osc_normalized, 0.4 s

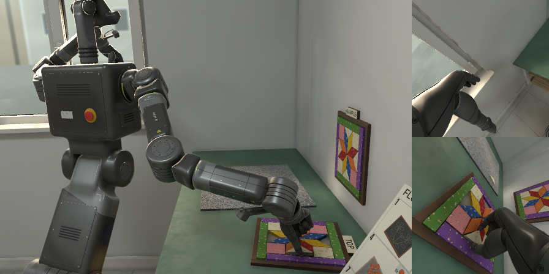R -116 -722 32, 9 -32 -94, 98 20 2, 19, tips 15 23 125, 15 69 126, 7 44 71, -10 41 63, -21 39 56. L 386 199 478, 0 0 -100, -100 0 0, 96, tips 15 12 123, 21 -106 124, 4 -106 125, -13 -107 122, -28 -104 102. Base. Camera -929 -822 527, 89 39 -23, 39 -92 -4

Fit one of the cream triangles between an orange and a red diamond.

[0.004, -0.002, -0.007, 0.015, 0.017, 0.000, 0.68, 0.000, 0.000, 0.000, -0.002, 0.009, 0.000, 0.000, 0.000, 0.000, 0.000, 0.000, 0.000, 0.000, 0.000, 0.000, 0.000, 0.000, 0.000, 0.000, 0.000, 0.000, -1.00, 0.000, 0.000, 0.000, 0.000, 0.000, 0.000, 0.000, 0.000, 0.000, 0.000, 0.000, 0.000, 0.000, 0.000, 0.000, 0.000, 0.000, 0.000]
